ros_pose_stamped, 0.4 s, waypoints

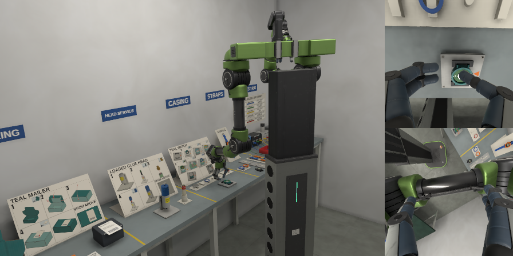R 276 -197 1652, 0 0 -100, 100 0 0, 126, tips 0 -75 146, 12 74 147, -12 74 147. L 404 220 847, 0 -1 -100, 46 -89 1, 34, tips 0 26 130, 12 -25 130, -12 -25 130. Base. Camera -1396 833 1673, 95 -22 -23, -24 -97 -6
right_pose: {position: {x: 0.2758, y: -0.1971, z: 1.6525}, orientation: {x: -0.707, y: -0.707, z: 0.001, w: 0.001}}
right_gripper: {position: 0.1261}
right_thumb: {thumb_x: 0.0000, thumb_y: -0.0748, thumb_z: 0.1456}
right_index: {index_x: 0.0115, index_y: 0.0736, index_z: 0.1467}
right_middle: {middle_x: -0.0115, middle_y: 0.0736, middle_z: 0.1467}
left_pose: {position: {x: 0.4036, y: 0.2204, z: 0.8475}, orientation: {x: 0.972, y: 0.236, z: 0.001, w: 0.006}}
left_gripper: {position: 0.0340}
left_thumb: {thumb_x: 0.0000, thumb_y: 0.0262, thumb_z: 0.1295}
left_index: {index_x: 0.0115, index_y: -0.0250, index_z: 0.1303}
left_middle: {middle_x: -0.0115, middle_y: -0.0249, middle_z: 0.1304}
base: {forward: 0.0000, left: 0.0000, turn_left: 0.000}

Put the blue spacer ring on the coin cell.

right_pose: {position: {x: 0.2773, y: -0.1963, z: 1.6522}, orientation: {x: -0.707, y: -0.707, z: 0.001, w: 0.001}}
left_pose: {position: {x: 0.4740, y: 0.2938, z: 0.8452}, orientation: {x: 0.965, y: 0.263, z: 0.003, w: 0.011}}
left_gripper: {position: 0.0346}
left_thumb: {thumb_x: 0.0000, thumb_y: 0.0265, thumb_z: 0.1298}
left_index: {index_x: 0.0115, index_y: -0.0255, index_z: 0.1307}
left_middle: {middle_x: -0.0115, middle_y: -0.0250, middle_z: 0.1304}
base: {forward: 0.0001, left: -0.0001, turn_left: 0.000}
